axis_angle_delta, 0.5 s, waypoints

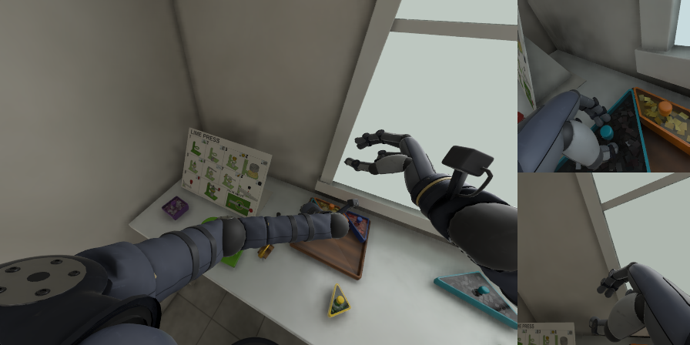R 497 -33 1346, 37 81 -45, 92 -25 30, 38, tips 15 21 124, 24 73 125, 6 74 125, -10 40 67, -21 39 60. L 612 -3 924, 30 -14 -94, -54 -84 -5, 34, tips 15 -22 125, 23 -72 126, 7 -72 126, -10 -41 62, -21 -39 56. Base. Camera 126 32 1595, 66 28 -69, 39 -92 0

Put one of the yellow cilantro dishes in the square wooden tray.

right position: 0.0 0.0 0.0; gripper: 3.5; thumb: 0.0 0.1 0.0; index: 0.0 -0.1 0.0; middle: 0.0 -0.2 0.0; ring: 0.0 0.0 -0.1; little: -0.1 0.0 0.0
left position: 0.0 0.1 0.7; gripper: 3.4; thumb: 0.0 0.1 0.0; index: 0.0 -0.1 0.0; middle: -0.1 0.0 0.0; ring: 0.0 0.1 0.3; little: 0.0 0.0 0.3
base: 0.0 0.0 0.0
